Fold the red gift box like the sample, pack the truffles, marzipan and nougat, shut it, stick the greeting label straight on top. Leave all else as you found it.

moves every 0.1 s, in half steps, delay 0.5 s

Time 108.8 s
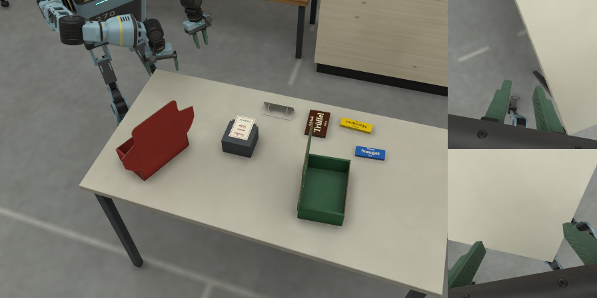C551 R413830632500600500401500487110e340756615 L457821660512598483416500445032e483749737

B498539488
B498539488
B498538488
B498537488
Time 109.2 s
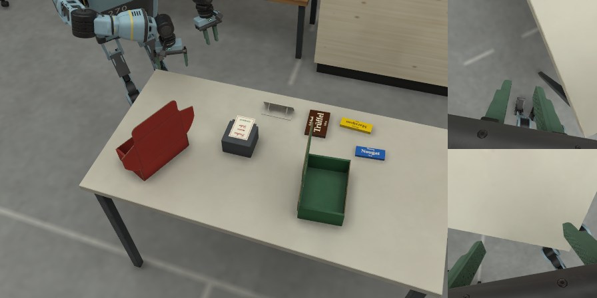C551 R423830640500600500400500491110e350756625 L468821666511598482414500449032e497749742

B498536489
B498535489
B498533489
B498531490
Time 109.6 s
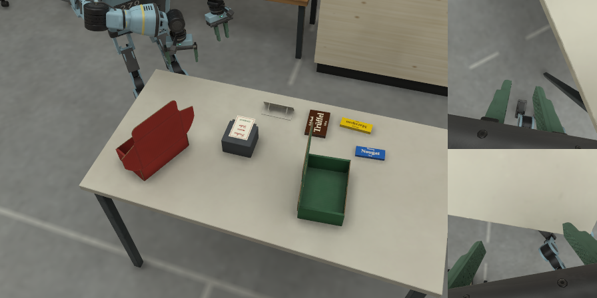C551 R434830646500600500400500494110e360756634 L480821670510598482412500452032e512749745

B498529491
B498526492
B498524492
B499522493
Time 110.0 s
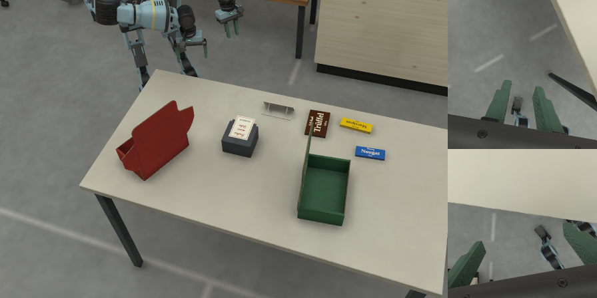C551 R445830652500600500400500498110e372756644 L492821675509598481411500455032e529749749

B499519494
B499516495
B499514496
B499511497
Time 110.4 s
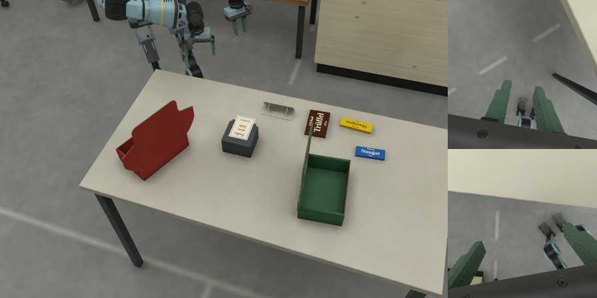C551 R453830656500600500400500501110e378756649 L499821678509598481409500457032e536749750

B500507498
B500504498
hold
B502502499
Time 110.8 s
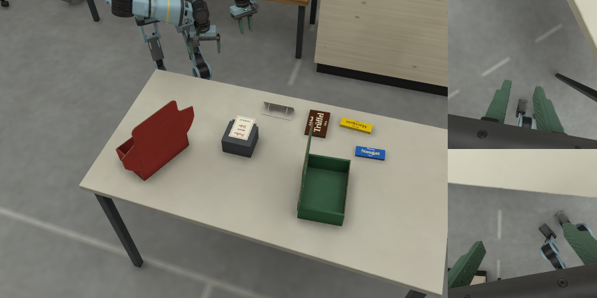C551 R459830659500600500400500503110e384756654 L506821680509598481409500459032e545749752

B505505499
B508508498
B510511497
B513514496
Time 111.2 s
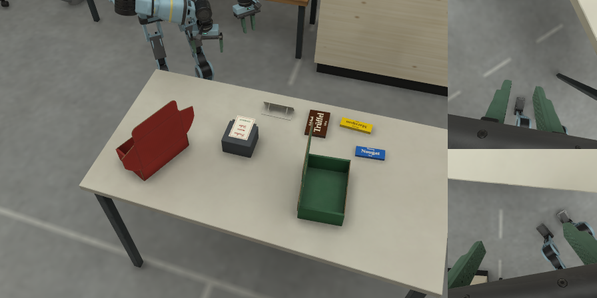C551 R461830660500600500400500503110e386756655 L508821680508598481408500460032e547749752

B516516495
B520519494
B522522494
B524524493
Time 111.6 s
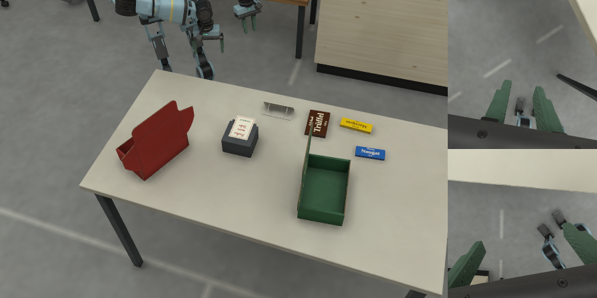C551 R463830659500600500400500504110e389756653 L510820679508598481408500460032e551749750

B526526492
B529528491
B531530491
B533532490
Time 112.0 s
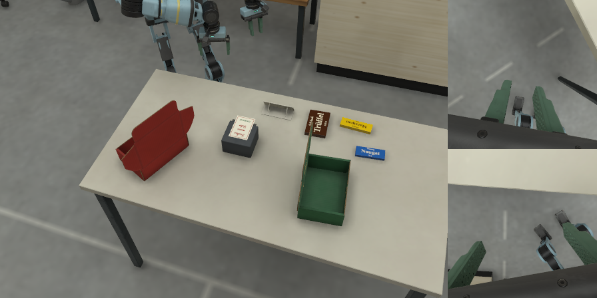C551 R471830654500600500400500505110e398756649 L518820673508598481408500462032e561749743

B534534490
B535535489
B537536489
B538537489
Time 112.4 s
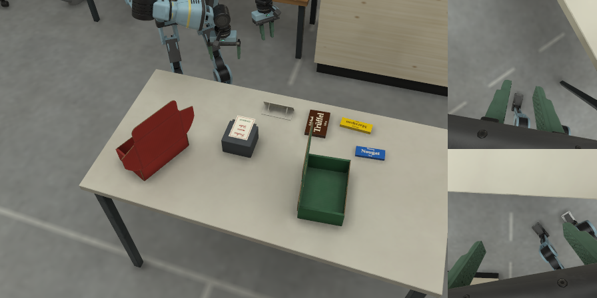C551 R483830645500600500400500508110e410756642 L531820663508598481407500464032e576749732

B539539488
B539539488
B540539488
B540539488
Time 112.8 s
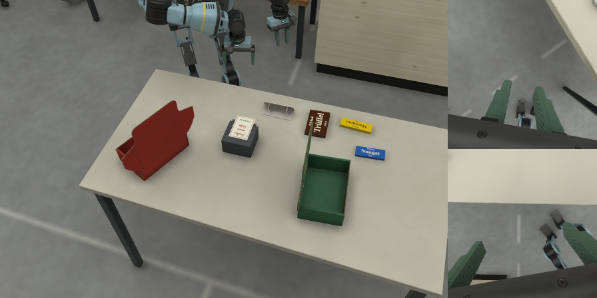C551 R499830635500600500401500511110e426756634 L547820651507598480406500467032e594749717

B540539488
B540539488
B539539488
B538538489
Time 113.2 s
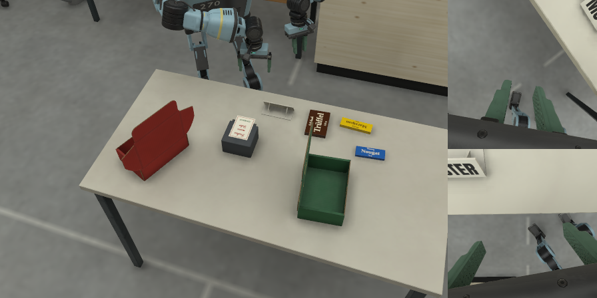C551 R514830623500600500401500514110e439756626 L563821638506598480405500470032e610749705

B537536489
B536535489
B535534489
B534533490
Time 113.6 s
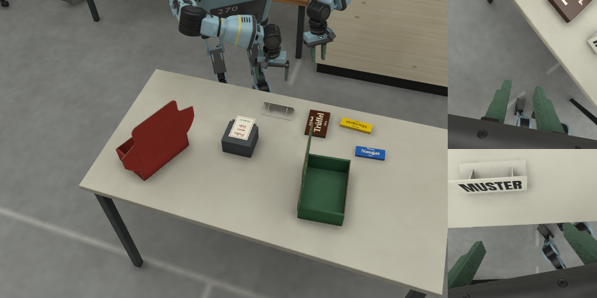C551 R531830609500600500402500518110e456756615 L580821623506598480404500474032e629749688

B532531491
B529529492
B527527492
B525525492
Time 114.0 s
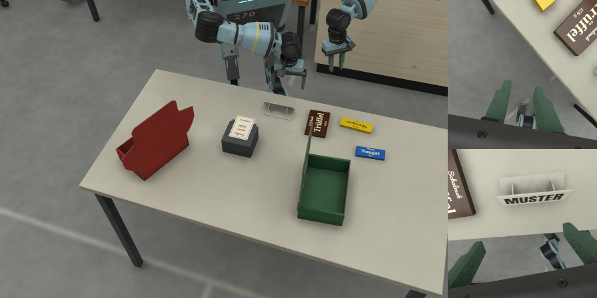C551 R546830596500600500402500521110e471756604 L596821608505598480403500477032e647749671

B523523493
B520520494
B517517495
B514514496
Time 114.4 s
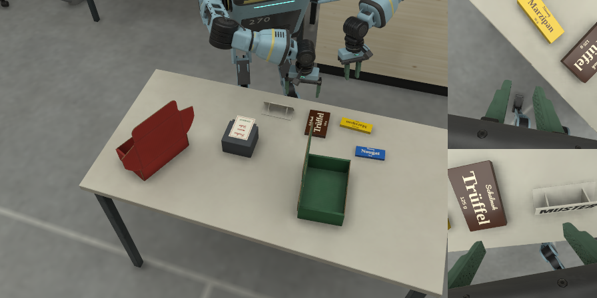C551 R560830583500600500403500524110e487756592 L611821593504598480402500480032e665749653

B512512496
B509509497
B506506498
hold
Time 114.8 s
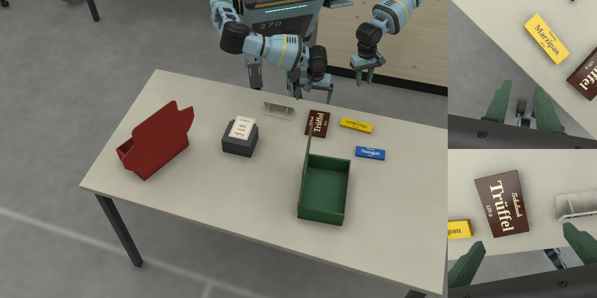C551 R569830574500600500403500526110e496756586 L620821583504598480402500482032e675749643

hold
R497502501
R499516494
R497536486
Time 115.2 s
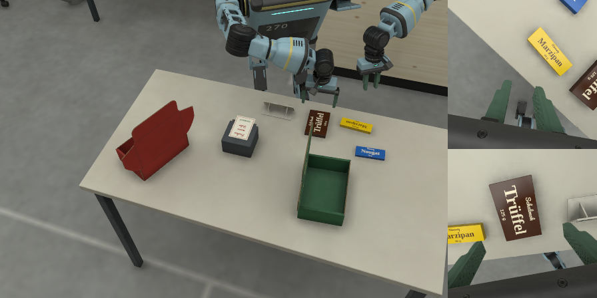C551 R573830570500600500404500527110e499756583 L624821579504598480401500483032e678749639

R496560478
R494572472
R495564475
R497546483
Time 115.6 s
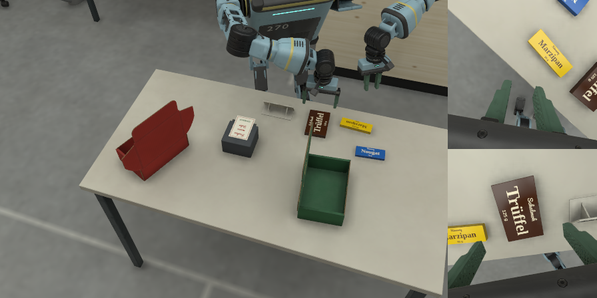C551 R573830570500600500404500527110e499756583 L624820579504598479401500483032e679749639

R498524492
hold
hold
R503510507
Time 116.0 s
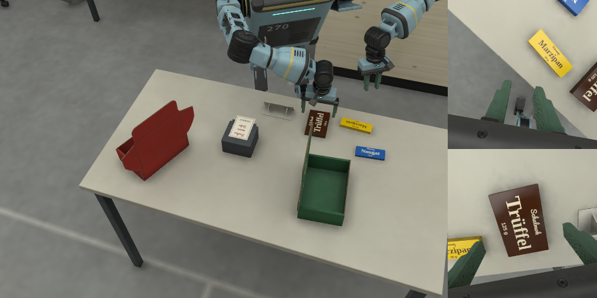C551 R572843565500600500404500527110e501765581 L624821578504598480401500483032e679749639

R506522513
R505532518
R504534515
R503532509
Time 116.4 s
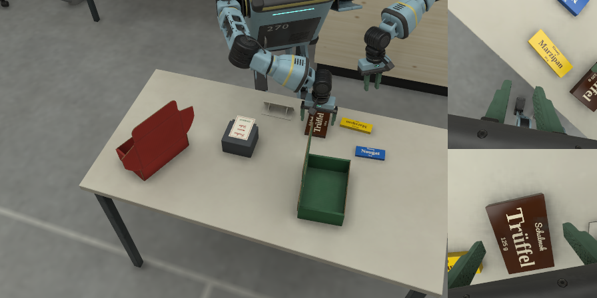C551 R572848564500600500404500527110e501767581 L624821578504598479401500483032e679749639

R501524506
R501512503
hold
R500500500
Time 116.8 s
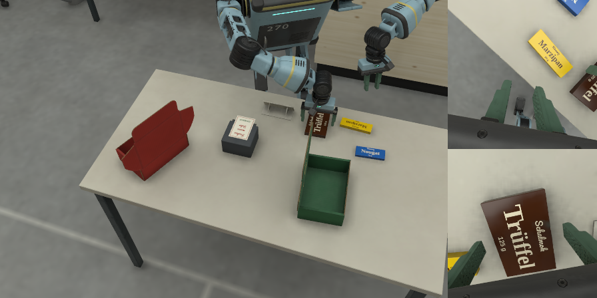C551 R573853566500600500404500527110e502770581 L624821578504598480401500483032e679749639

R500500500500500500472
hold
hold
hold
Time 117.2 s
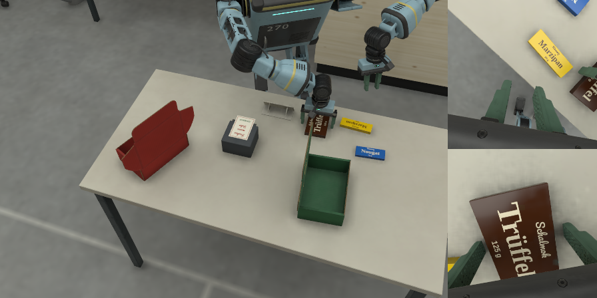C551 R573857567500600500404500527110e503772582 L624821578504598480401500483032e679749639

hold
hold
hold
hold
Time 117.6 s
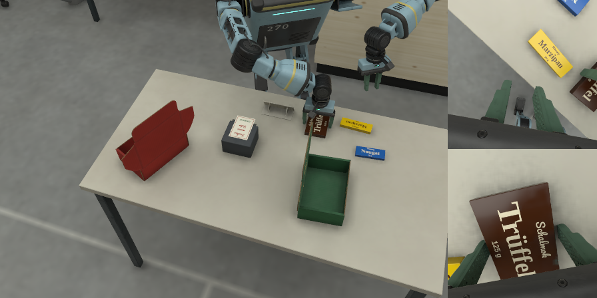C551 R573857567500600500404500527088e503772582 L624821578504598480401500483032e679749639

R500490500500502500500
R500476500
R500452500500504500500
R500430500500506500500
R500408500500506500500
R500394500500504500500e491436506
R500384500500504500500
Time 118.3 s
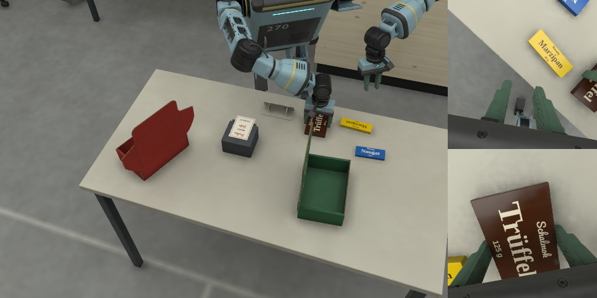C551 R573855567500600500404500528084e502771581 L624821578504598480401500483032e679749639

R501380503500506500500
R501382503500506500500
R500382500500506500500
R500382500501506498500
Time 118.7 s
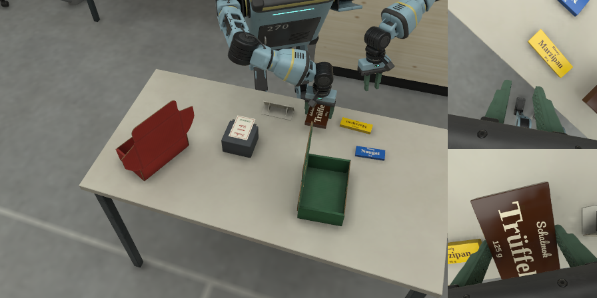C551 R573839567500600500405500532084e501764582 L624821578504598480401500483032e679749639

R500382500
R499386502502504501500
R497392501502506501500
R482406498500506500500
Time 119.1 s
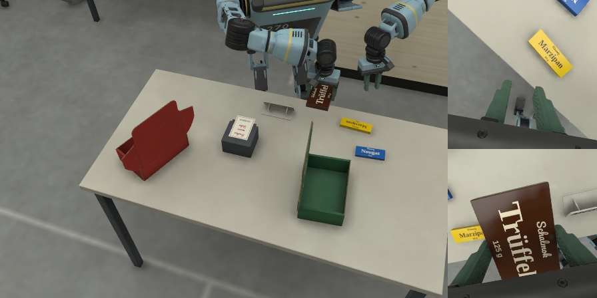C551 R573810567500600499407500536084e498747585 L624821578504598480401500483032e679749639

R461424493500506500500
R427454487500506500500e440474508
R400480484500506500500
R385494481500506500500
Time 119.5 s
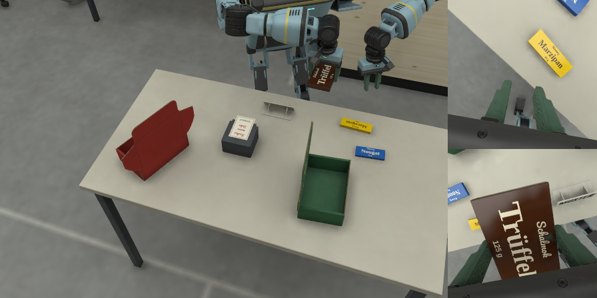C551 R573789567500600500408500539084e498739588 L624821578504598480401500483032e679749639

R382500482500504500500
R383500480500504500500
R383500480500506500500
R381500481501506503500e409510526
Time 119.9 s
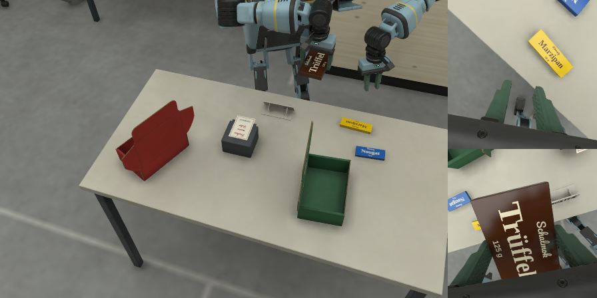C551 R558775565500600500410500544084e486731591 L624821578504598480401500483032e679749639

R381500481501506503500
R382498482500506500500
R391500483500506500500
R432500491
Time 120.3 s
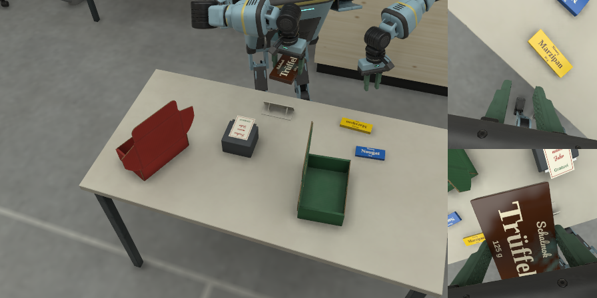C551 R536775561501600500411501546084e469732593 L624821578504598479401500483032e679749639

R476500496
hold
hold
hold
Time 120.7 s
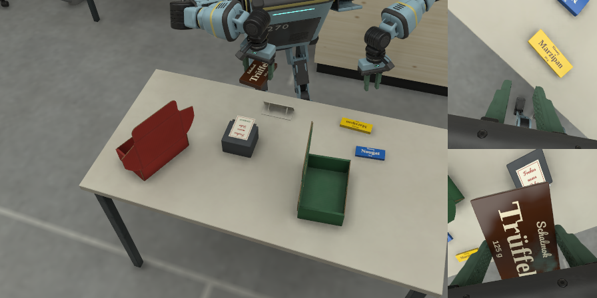C551 R508775557501600500414501551084e446737600 L624820578504598479401500483032e679749639

hold
R451498491500502500500
R402498485500504500500e446516531
R378500481500506500500e438522538
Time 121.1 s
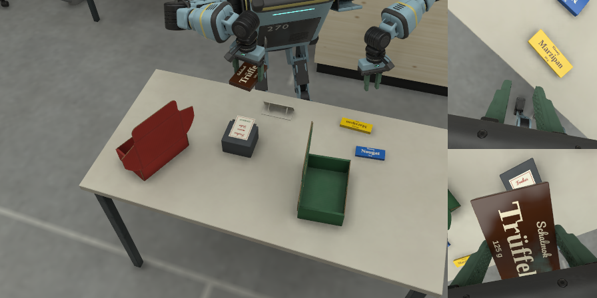C551 R505775557500600500414500551084e444738601 L624821578504598479401500483032e679749639

R380500482500506500500e447522537
R382502482500506500500e453522534
R383498480500506500500e460520531
R381500481499506502500e467516528
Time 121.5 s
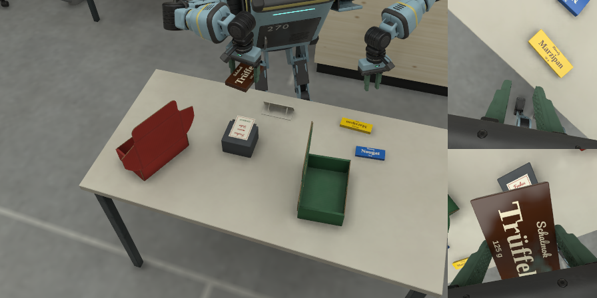C551 R495775555500600500415500552084e438740604 L624821578504598480401500483032e679749639

R381502483499506502500
R381500483500506500500
R382500482500506500500
R383500480502506501500
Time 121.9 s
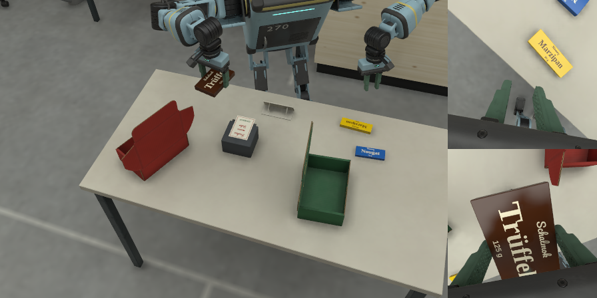C551 R472775551501600500417501556084e430744610 L624820578504598479401500483032e679749639

R385500481499506502500
R390500482499504502500
R394502482499504502500
R401512482499506502500
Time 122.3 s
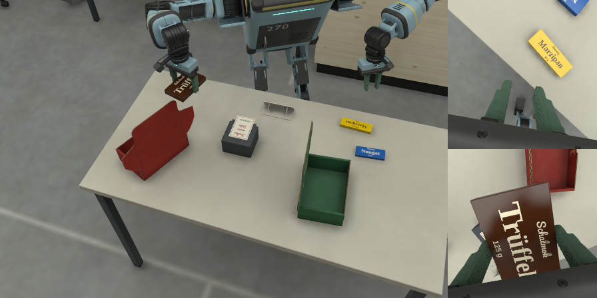C551 R446775547501600500420501560084e423748616 L624821578504598479401500483032e679749639

R415528484499506502500
R443558488499506502500
R471588493499506502500e479532510
R488606497501506503500e472540520
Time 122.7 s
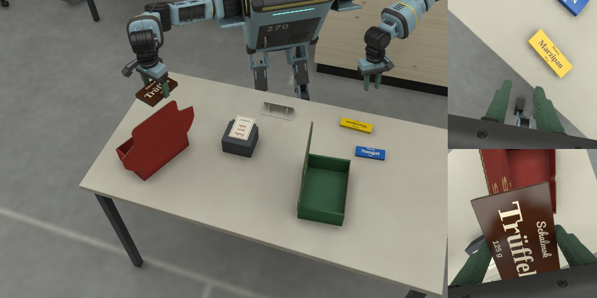C551 R421775544501600500422501562084e423749616 L624821578504598479401500483032e679749639

R497614498500506500500e474544521
R501618498500506500500
R501616498500506500500
R501612498
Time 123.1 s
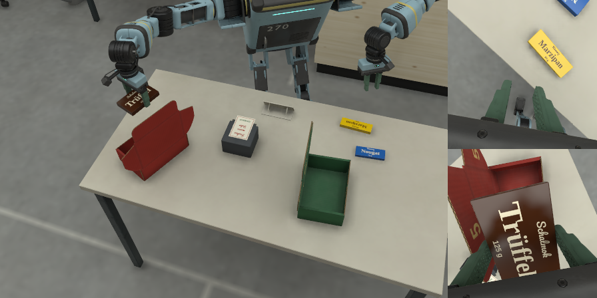C551 R405787541500600500425500566084e423753613 L624821578504598480401500483032e679749639

R501606498498504499500
R500580500499504502500
R500552500499504502500
R500524500
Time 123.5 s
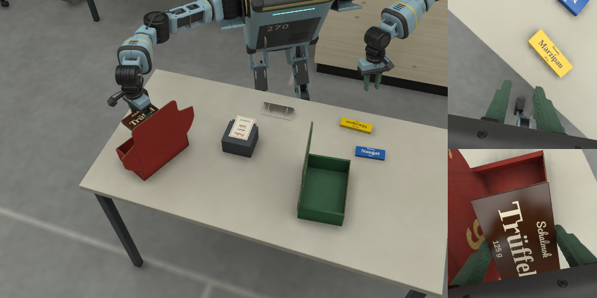C551 R404810541500600501428500569084e419760616 L624821578504598480401500483032e679749639

hold
hold
hold
hold
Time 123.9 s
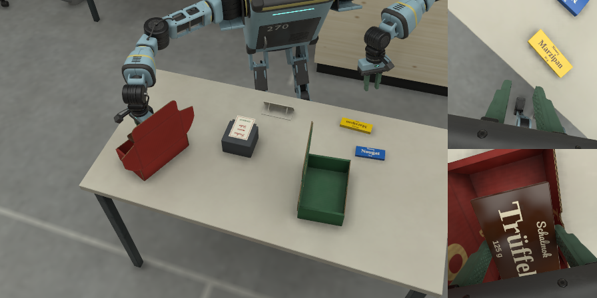C551 R405831541500600500430500572084e418769617 L624821578504598480401500483032e679749639

R501518498
R501544498500498500500
R501572498
R499586497
R500578500
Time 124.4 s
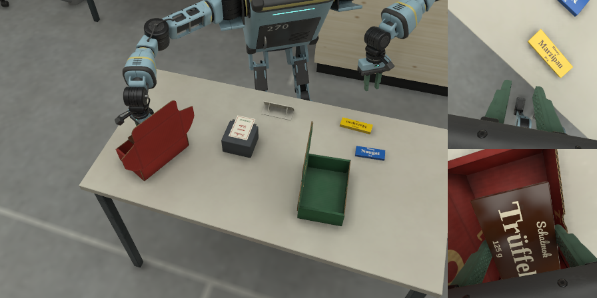C551 R405832541500600500430500572084e418769617 L624821578504598479401500483032e679749639

R499558502e509516487
R500534500
R501518498500500500515
R500508500
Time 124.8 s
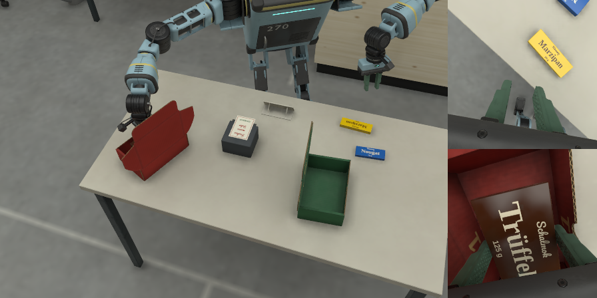C551 R405846540500600500430500571084e419774614 L624821578504598480401500483032e679749639

hold
hold
hold
hold
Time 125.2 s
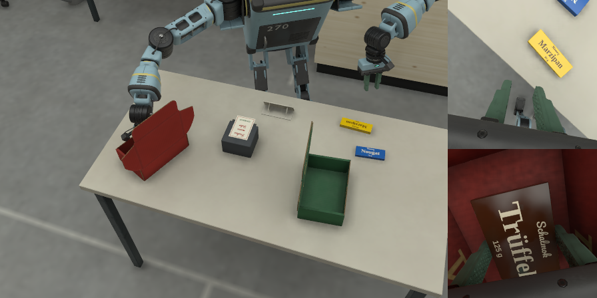C551 R405855541500600500430500571086e421776613 L624820578504598479401500483032e679749639

R500478500 L497504498501510498540
R500454500 L494510494502522497540
R500424500 L491516489504538493533
R502406501 L487522487508554491500
R502416501 L486526486508562491500
R499442502 L485526483507564493500e483506475
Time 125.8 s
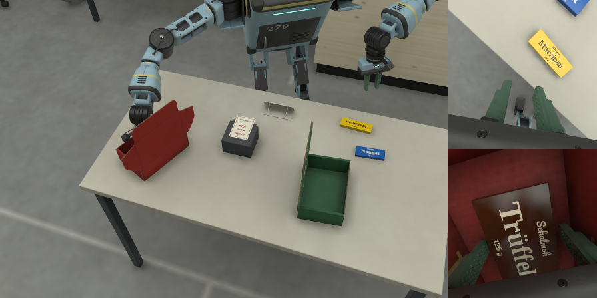C551 R405855541500600500430500571099e421776613 L624821578504598480401500484034e679749638

R500470500 L483526482507564493500e480504472
R500490500 L482524483507564493500
L484526484507566493500
L485526483507566493500
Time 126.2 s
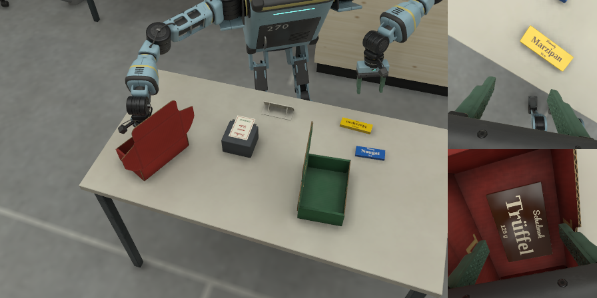C551 R405840540500600500430500571099e419772615 L622824576503598482401505510074e677750635

L485528483506568494500
L482528483508570496500e477512473
L482528483507570497500
L485526483507568497500
